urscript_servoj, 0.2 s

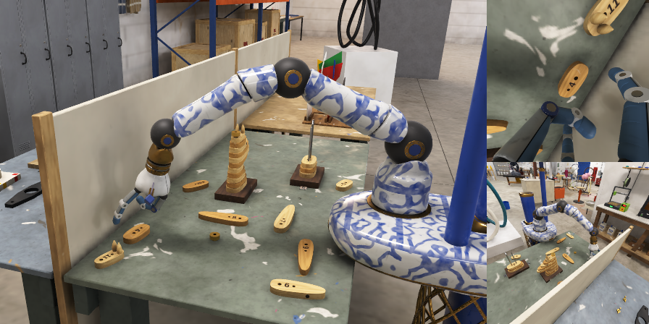R joints -15 57 8 65 -22 44 41, 698 184 64, 30 -4 -95, 94 -16 30, 104, tips 0 27 99, 66 38 147, -67 38 147. Torso joints 576. Base. Camera 154 1154 627, 26 -90 -35, -96 -28 3
servoj([-0.2548, 0.9925, 0.1482, 1.1328, -0.3759, 0.7765, 0.7207])
rq_move(68)
set_thumb([0.000, 0.027, 0.099])
set_index([0.066, 0.038, 0.147])
set_middle([-0.067, 0.038, 0.147])
set_torso([0.576])
set_base([0.000, 0.000, 0.0000])

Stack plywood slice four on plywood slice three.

servoj([-0.2681, 1.0117, 0.1382, 1.1306, -0.3808, 0.7616, 0.7347])
rq_move(69)
set_thumb([0.000, 0.027, 0.097])
set_index([0.067, 0.038, 0.147])
set_middle([-0.067, 0.038, 0.148])
